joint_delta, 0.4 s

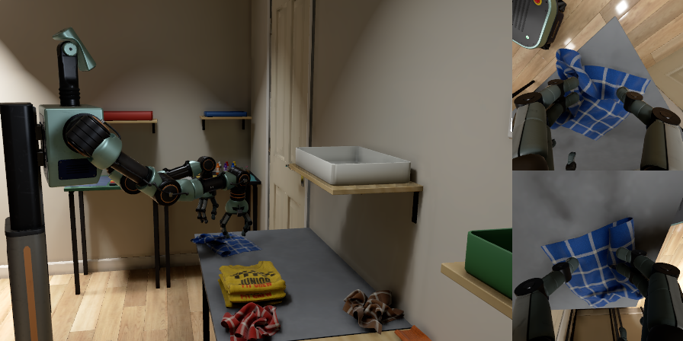R joints 45 -14 50 -2 -94 -157, 627 -70 843, 0 14 -99, -97 23 3, 50, tips 0 -34 145, 12 32 147, -12 33 147. L joints 37 -10 68 -4 -105 -143, 597 135 855, 0 -8 -100, 85 52 -4, 50, tips 0 34 145, 12 -33 146, -12 -33 147. Torso joints 721. Base. Camera -118 -1638 1413, 46 87 -18, 88 -47 1

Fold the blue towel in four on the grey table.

R502499493499507483501t500500500i500500500m500500500 L503500489489511488501t500500500i500499500m500499500 B500500500
